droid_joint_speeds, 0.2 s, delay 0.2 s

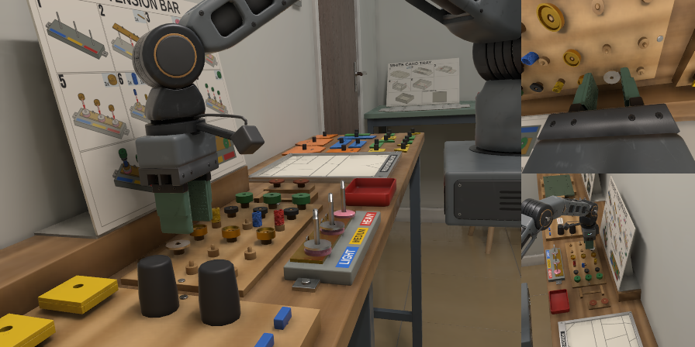R joints -45 55 64 0 61 46, 473 416 46, -1 -1 -100, 2 100 -1, 39. Torso joints 483. Camera 182 906 202, 36 -91 -19, -93 -35 -8

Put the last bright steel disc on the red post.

[0.01, 0.02, -0.04, 0.00, 0.01, -0.01, 0.59, 0.000]
